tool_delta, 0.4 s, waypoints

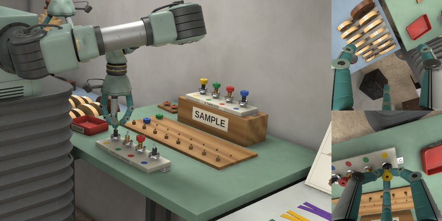R -129 482 1408, 0 100 0, 4 0 100, 18, tips 0 -16 146, 16 9 145, -14 8 146. L -344 299 1702, 0 100 0, 67 0 -75, 142, tips 0 82 147, 71 -41 147, -71 -41 147. Base. Camera 559, 1 30 95, 100 -4 0

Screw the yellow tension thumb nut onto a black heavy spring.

R501501504500500500485t500514493i482489489m517490490 L500500500 B500500500
